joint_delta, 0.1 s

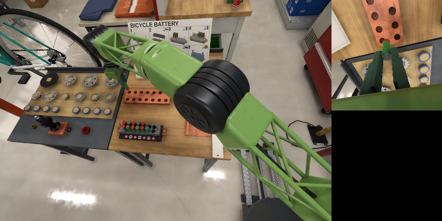R joints -5 61 41 0 77 -35, 1144 88 132, 0 0 -100, -64 77 0, 17. Torso joints 560. Camera 595 225 727, 41 -25 -88, -69 -71 -12

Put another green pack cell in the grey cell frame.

R492444616500441508493
